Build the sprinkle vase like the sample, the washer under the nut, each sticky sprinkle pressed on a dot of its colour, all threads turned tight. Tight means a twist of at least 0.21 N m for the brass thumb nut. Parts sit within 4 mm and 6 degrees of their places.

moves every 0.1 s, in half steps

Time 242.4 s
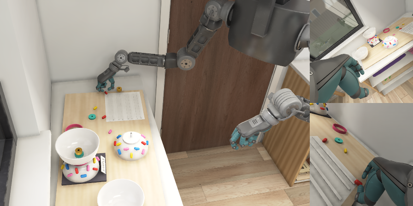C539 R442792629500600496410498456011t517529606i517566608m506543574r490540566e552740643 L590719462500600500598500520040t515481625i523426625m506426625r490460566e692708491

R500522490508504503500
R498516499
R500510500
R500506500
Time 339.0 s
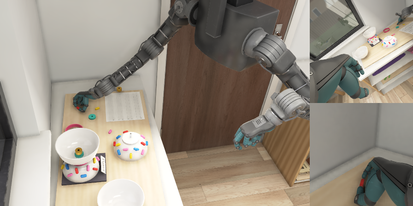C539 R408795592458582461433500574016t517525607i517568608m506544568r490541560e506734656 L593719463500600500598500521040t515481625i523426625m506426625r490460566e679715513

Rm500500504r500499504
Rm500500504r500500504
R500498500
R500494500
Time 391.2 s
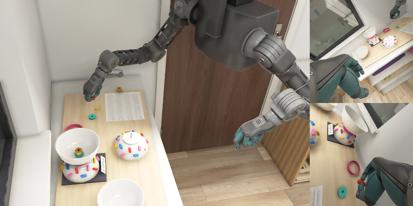C539 R433762573482597518441504420001t518534607i518557608m506544569r490541562e509736652 L593719463500600500598500521040t515481625i523426625m506426625r490460566e679715513

R601456417523478516500m500500501
R602468415523478516500
R605480414524476514500
R606492413524476514500
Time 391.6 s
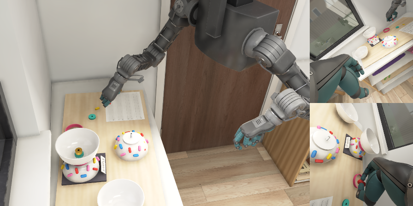C539 R458752553464588532456514411001t517534606i518557608m506544570r490541562e508737640 L593719463500600500598500521040t515481625i523426625m506426625r490460566e679715513

R605502412524476514500
R603516413526476515500
R603526413525474517500
R602540415525474517500
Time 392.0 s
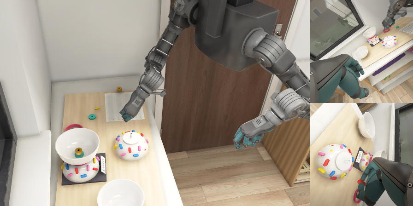C539 R477754537449577539468525409001t517534606i518557608m506544570r490541562e511737623 L593719463500600500598500521040t515481625i523426625m506426625r490460566e679715513

R600552418526474515500
R595564422526474515500
R591574424526474515500e524478422
R581592432527472516500e501460418
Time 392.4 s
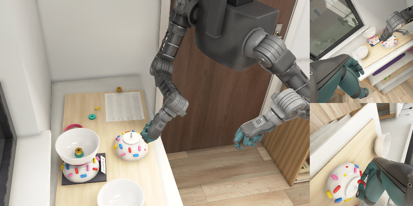C539 R500767517430559541483542411001t517534606i518557608m506544570r490541562e518734606 L593719463500600500598500521040t515481625i523426625m506426625r490460566e679715513

R561600443526472518500e498452418
R526578469518480512500e496464446
R499548494509490504500e489478478
R489524505e487490498
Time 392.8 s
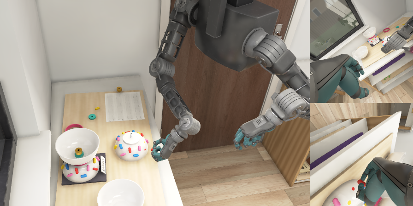C539 R507783510419545538491554416001t517534606i518557608m506544570r490541562e517726593 L593719463500600500598500521040t515481625i523426625m506426625r490460566e679715513

hold
hold
hold
R486504510503500499500e482494505
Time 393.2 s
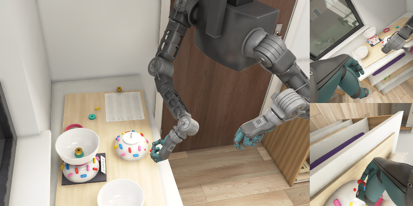C539 R506784510419546538491554416001t517534606i518557608m506544570r490541562e517726593 L593719463500600500598500521040t515481625i523426625m506426625r490460566e679715513

R473510518504500498500e468490507
R468512519504500498500e470492511
R473512515
R482510509
